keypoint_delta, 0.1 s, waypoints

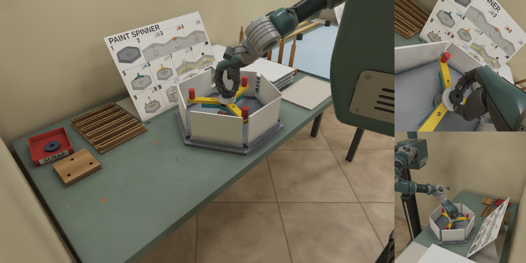R 77 426 776, -1 100 -1, -64 0 77, 26, tips 11 26 123, 24 67 125, 6 66 125, -10 41 57, -21 41 52. Base. Camera 529, -3 60 80, 100 5 0

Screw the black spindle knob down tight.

R498500500484501508519501493t508527490i498487496m500487494r500500500l500500500 B500500501
